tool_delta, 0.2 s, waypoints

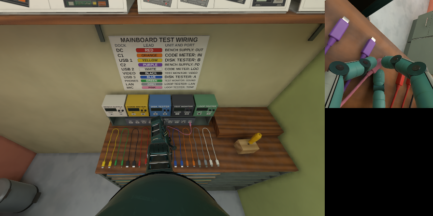R -26 819 267, -26 67 -69, -93 -37 -1, 11, tips 0 -13 152, 12 7 153, -13 8 152. Base. Head 0 50. Camera 837, 0 77 64, 100 0 0

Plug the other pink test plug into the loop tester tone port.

R497500503500500501495t500501498i496498497m504498497 B500500500 E500499
